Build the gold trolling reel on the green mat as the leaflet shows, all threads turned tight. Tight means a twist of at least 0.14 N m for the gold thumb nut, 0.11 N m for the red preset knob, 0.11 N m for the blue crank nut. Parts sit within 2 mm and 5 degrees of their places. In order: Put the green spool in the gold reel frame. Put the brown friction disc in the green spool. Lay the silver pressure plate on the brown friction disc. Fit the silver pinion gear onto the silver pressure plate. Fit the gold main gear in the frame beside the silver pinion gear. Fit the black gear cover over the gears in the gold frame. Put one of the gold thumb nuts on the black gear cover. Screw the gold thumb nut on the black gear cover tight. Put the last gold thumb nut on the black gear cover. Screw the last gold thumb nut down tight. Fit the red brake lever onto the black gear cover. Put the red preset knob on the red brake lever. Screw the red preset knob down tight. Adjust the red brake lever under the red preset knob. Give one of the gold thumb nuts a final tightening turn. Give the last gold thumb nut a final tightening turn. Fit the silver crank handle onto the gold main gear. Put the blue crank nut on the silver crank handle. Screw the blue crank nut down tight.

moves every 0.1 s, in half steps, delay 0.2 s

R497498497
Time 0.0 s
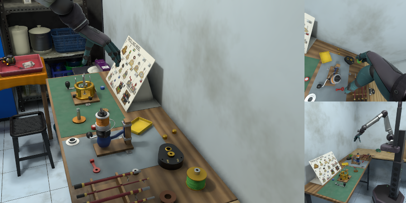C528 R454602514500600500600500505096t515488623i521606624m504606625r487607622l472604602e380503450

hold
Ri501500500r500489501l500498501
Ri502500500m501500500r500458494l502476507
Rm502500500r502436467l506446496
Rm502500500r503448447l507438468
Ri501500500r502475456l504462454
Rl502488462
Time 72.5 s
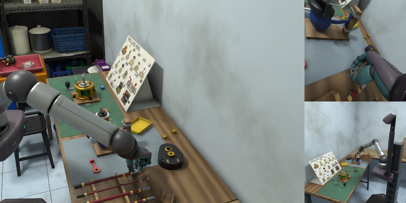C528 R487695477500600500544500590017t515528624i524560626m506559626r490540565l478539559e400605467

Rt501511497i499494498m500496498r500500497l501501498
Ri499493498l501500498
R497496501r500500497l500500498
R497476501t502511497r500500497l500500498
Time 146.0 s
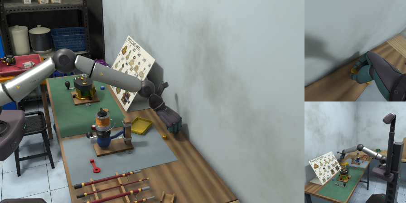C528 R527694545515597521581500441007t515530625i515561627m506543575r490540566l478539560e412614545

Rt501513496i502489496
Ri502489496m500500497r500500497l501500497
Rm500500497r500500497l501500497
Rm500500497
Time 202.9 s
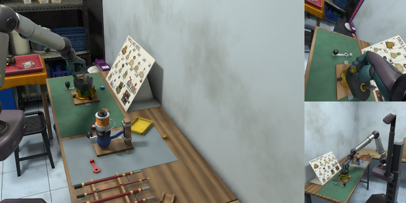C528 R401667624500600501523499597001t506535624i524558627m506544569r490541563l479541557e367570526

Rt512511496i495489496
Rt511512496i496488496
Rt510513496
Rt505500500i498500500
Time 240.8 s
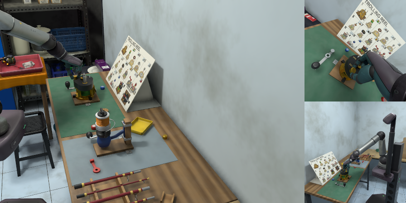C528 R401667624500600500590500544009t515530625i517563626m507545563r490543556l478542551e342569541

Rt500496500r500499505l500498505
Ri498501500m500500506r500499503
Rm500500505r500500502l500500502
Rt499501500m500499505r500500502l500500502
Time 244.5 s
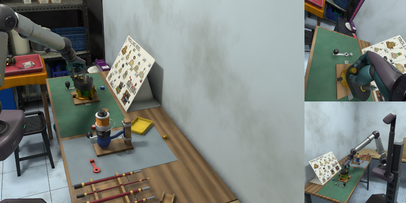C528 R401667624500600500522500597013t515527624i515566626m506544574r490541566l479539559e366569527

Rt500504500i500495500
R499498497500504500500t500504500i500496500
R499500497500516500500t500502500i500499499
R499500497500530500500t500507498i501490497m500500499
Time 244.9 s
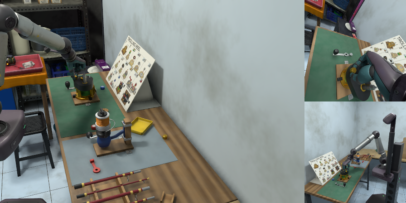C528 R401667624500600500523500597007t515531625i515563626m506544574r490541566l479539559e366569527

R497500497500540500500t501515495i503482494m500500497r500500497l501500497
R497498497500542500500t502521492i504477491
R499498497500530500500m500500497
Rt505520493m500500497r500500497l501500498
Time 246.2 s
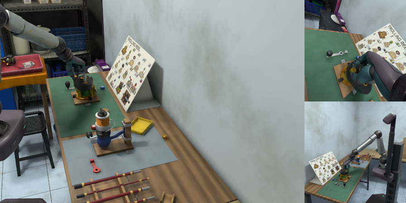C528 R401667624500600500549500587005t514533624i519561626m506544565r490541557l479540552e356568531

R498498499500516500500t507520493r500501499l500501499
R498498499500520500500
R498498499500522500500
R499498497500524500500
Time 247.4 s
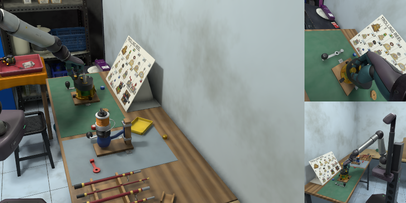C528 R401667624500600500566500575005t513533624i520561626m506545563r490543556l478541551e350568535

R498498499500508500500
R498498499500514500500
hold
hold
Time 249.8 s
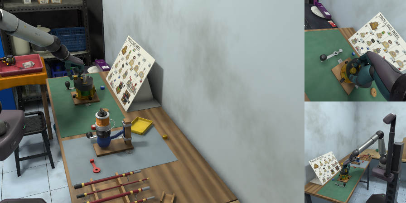C528 R401667624500600500570500571017t515524624i515569625m506543574r490540565l478540559e348568536

R528414477
R556424455500506500500
R589456429500508500500
R613494408500510500500
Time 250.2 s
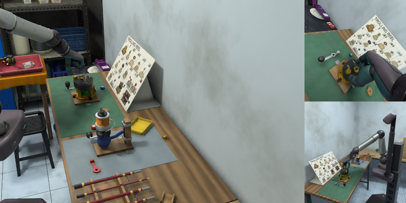C528 R404656622500600500571500571018t515524624i516570625m506543574r490540566l479539559e347566529

R624520400500510500500
R626532399500512500500
R626536399500512500500
R626534399501512498500
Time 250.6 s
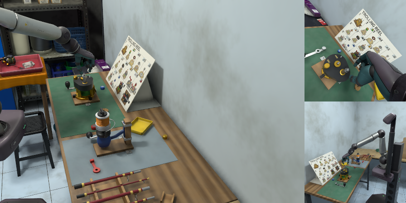C528 R423655606500600500575500566018t515524624i516570625m506543574r490540566l479539559e352566526

R624534399501512498500
R624534399501512498500
R624536399500512500500
R624536399500512500500
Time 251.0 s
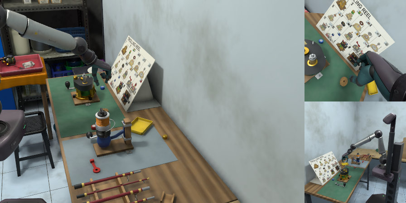C528 R446661589500600501580500560018t515524624i516570625m506543574r490540566l479539559e363568526

R624534399500512500500
R624534399501512498500
R624534400501512498500
R624534399499512497500e590550482
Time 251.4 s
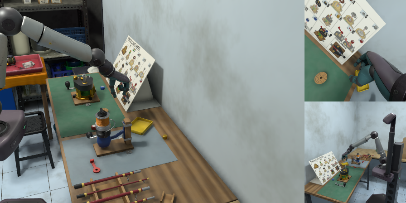C528 R469668571499600501584500554018t515524624i516570625m506543574r490540566l479539559e378574524

R624534400500512500500e590558480
R624534400500512500500e591564478
R624534399501512498500
R618532405501510498500
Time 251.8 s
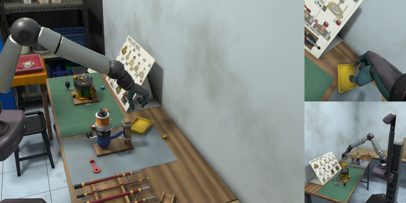C528 R492674554499600500588501548018t515524624i516570625m506543574r490540566l479539559e394583520

R605530413501510498500
R582530433501508498500
R554532456499506497500
R529528475
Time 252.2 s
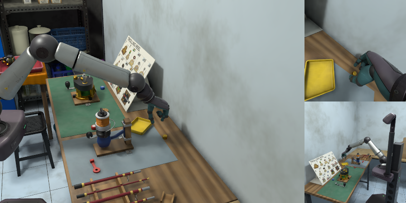C528 R512680537499600501591500542018t515524624i516570625m506543574r490540566l479539559e408597515

hold
hold
hold
hold
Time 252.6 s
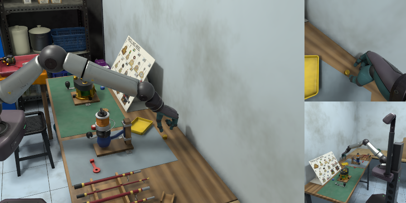C528 R518685533500600500591500541018t515524624i516570625m506543574r490540566l479539559e412601514

hold
hold
R497498501
hold
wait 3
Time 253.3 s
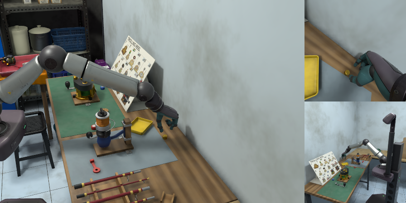C528 R518685533500600500591500541018t515524624i516570625m506543574r490540566l479539559e411601514

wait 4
R494514500
R491530501
R491542501
R493542502t500505500i499495500
R496534499
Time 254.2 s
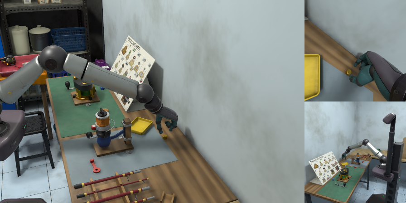C528 R517689534500600500591500541018t515524624i516570625m506543574r490540566l479539559e412601514

R498526499t500505500i500495500
Rt500504500i501494500
R498506499t500504500i501494500
Rt500504500i500494500
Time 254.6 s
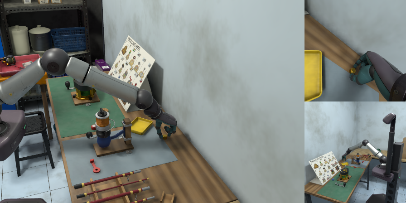C528 R517695534500600500591500541010t515529624i515565626m506543574r490540566l479539559e413604513

Rt500501499i500498499
Rt501505498i501494498m500500499r500500499
Rt501510497i502490496m500500497r500500497l500500498
Rt501512497i501489497l501500497
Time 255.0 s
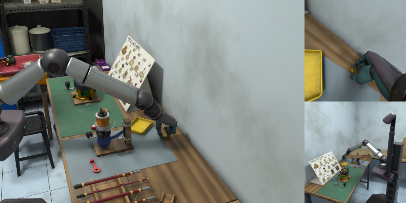C528 R517695534500600500591500541008t515530624i516562625m506543574r490540566l479539559e414604513

Ri501490497m500500497r500500497
Rm500500497r500500497l501501497
Rm500500497r500500497
Rm500500497r500500497l500500498
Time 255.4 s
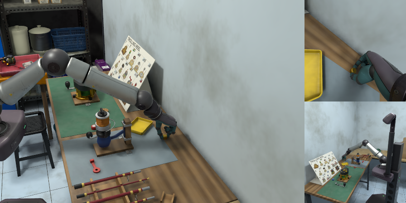C528 R517695534500600500591500541006t515531624i515561625m506544571r490540562l479539556e414604513

R498494499m500500497r500500497l500500498
R496476501
R490456505m500500497r500501498l500501498
R468446528500502500500
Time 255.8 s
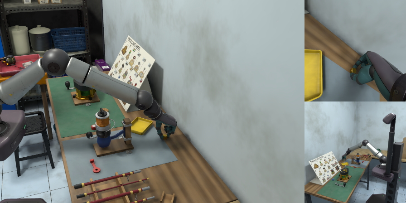C528 R517694534500600500591500541006t515531624i515561625m507544567r491540559l479539553e413603513

R440448557500504500500m500500497r499501498
R412454586500506500500
R395460601500508500500m500501498r499501499l500501499
R386464609499508502500
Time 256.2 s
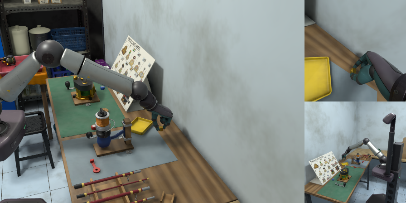C528 R508685542500600500592500539006t515531624i515561625m507544564r490541557l479540552e405593519

R386466611499506502500
R386466611500506500500r500502499l500501499
R386466611500506500500
R384466610500508500500
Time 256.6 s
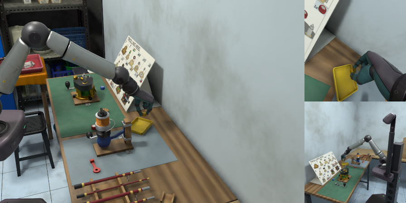C528 R488679562500600500594500535007t515531624i515561625m507545563r490542556l478541551e389582532

R384464610499508502500
R386464611499508502500
R386464611502506501500e394490563
R385466613500506500500e396496557
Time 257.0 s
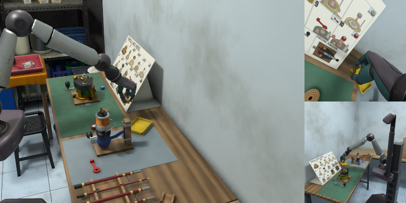C528 R468673582500600500595500530007t515531624i515561625m507545563r490543556l478542550e371576544

R383466612500506500500e398500550
R384466615500506500500
R385466613500506500500
R385466613500508500500
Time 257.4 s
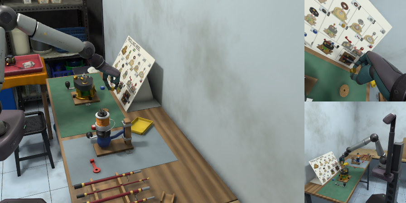C528 R447667602500600500597500526007t515531624i515561625m507545563r490543556l478542550e352576553

R386466609500508500500
R395468599500506500500
R408474584500504500500
R435492561499504502500
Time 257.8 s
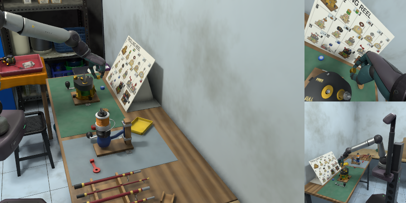C528 R428661622500600500598500522007t515531624i515561625m507545563r490543556l478542550e338578559

R456510539
R479514519
R492508506502500501500
hold
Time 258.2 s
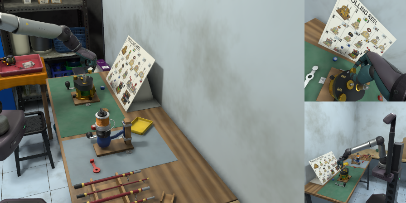C528 R418662631500600500598500520007t515531624i515561625m507545563r490543556l478542550e333581562

hold
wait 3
R501498496
hold
hold
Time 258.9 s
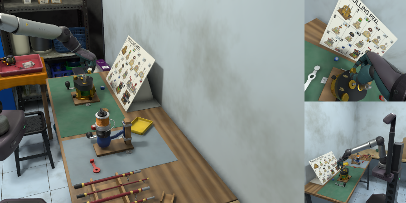C528 R418662631500600500598500520007t515531624i515561625m507545563r490543556l478542550e333581562

hold
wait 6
R497498497501500496500
R496498499503500490500
R494500498502500486500
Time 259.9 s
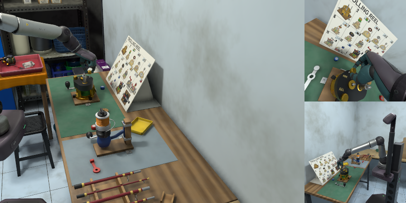C528 R419662631500600501598500520007t515531624i515561625m507545563r490543556l478542550e333581562

R494502498502500486500t503511497
R496504499
R499508497
R499510496501500498500
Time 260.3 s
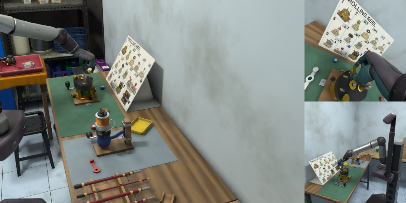C528 R418662631507600502598492520007t516531624i515561625m507545563r490543556l478542550e329581562

R499512497
R499512497
R501514498
R501512498t500511497
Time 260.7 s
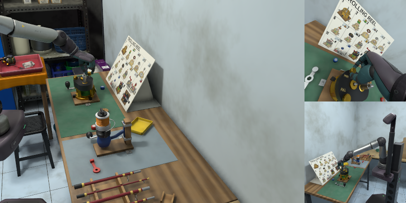C528 R418664631508600502598491520007t516531624i515561625m507545563r490543556l478542550e328582563

R499508497
hold
R499500497
hold
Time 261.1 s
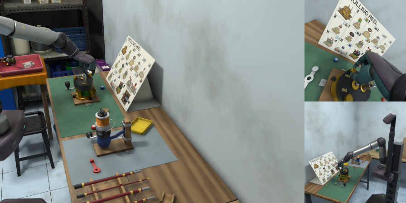C528 R418666631508600502598492520007t515531624i515562626m507545563r490543556l478542550e328583564

hold
Rt501505499i501494499
Rt500501500i500500501
Rt500498500i500502500
Rt500496500i500504499
Rt500493500i500507499m500500502r500499502l500499501
Ri500507499m500497504r500496504l501498505
Ri500504500m500498508r500499505l500498504
Rm500499507r500499503l501498506
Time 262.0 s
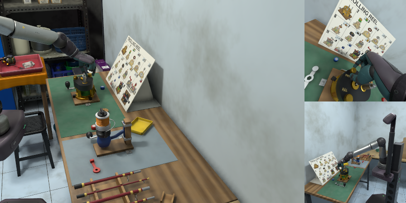C528 R418666631508600502598492520015t515526624i515568625m507545564r490543557l478541551e328583564

R501498498499500504500m500501506r500501504
R501498498496502513500m499501504r500500504l501499504
R503498499495500517500
R503498499498500512500r500500502
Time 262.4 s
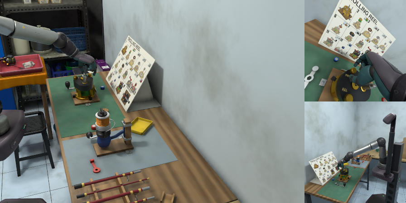C528 R418666631507600502598493520018t515524624i515570625m507543572r490541562l479539557e330583564

Rm500500501r500500502
hold
R496498499500500500500r500499501
hold
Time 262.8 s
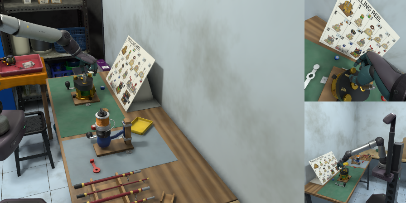C528 R418666631500600500598500520018t515524624i516570625m506543574r490541565l479539559e333582564

hold
R501498498t500504500i500496500
hold
Rt500504500i500496500
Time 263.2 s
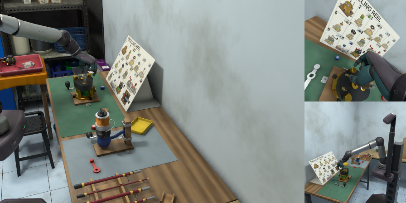C528 R418666631500600500598500520018t515524624i516570625m506543574r490540566l479539559e333582564

Rt500504500i500496500
Ri500496500
Rt500504500i500496500
Rt500503500i500496500
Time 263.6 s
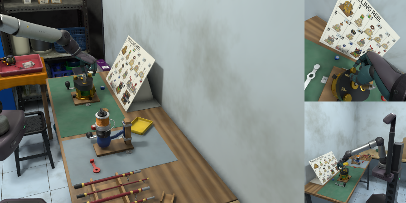C528 R418666631500600500598500520010t515529624i516565625m506543574r490540566l479539559e333582564

Rt500504500i500495500
Rt500502499i500497499
Rt500506498i501493498m500500498r500500498l500501499
Rt501511497i502489496m500500497r500500497l501500497
hold
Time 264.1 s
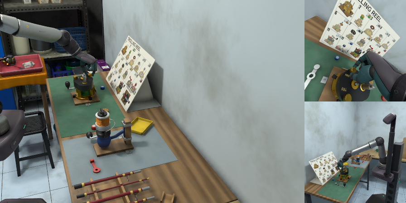C528 R418666631500600500598500520007t516531624i516562626m506543574r490540565l479539559e333582564

Ri501489497m500500497r500500497l501501497
Rt500511497m500500497r500500497l501500497
Rm500500497
Rm500500497r500500497l500500498
